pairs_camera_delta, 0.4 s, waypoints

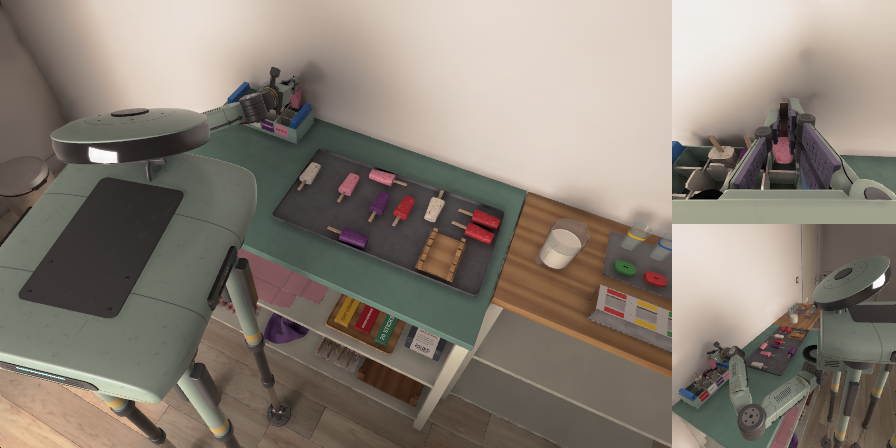R -142 -469 1557, 40 -53 75, 91 34 -24, 9. Base. Camera 1124, 2 -61 -79

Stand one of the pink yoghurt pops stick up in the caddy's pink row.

position x=-1 y=+31 z=+38 rotation rx=-0.6 ry=-0.4 rz=-0.2 grip=-2 | base forward=+0 left=+0 turn_left=+0.0
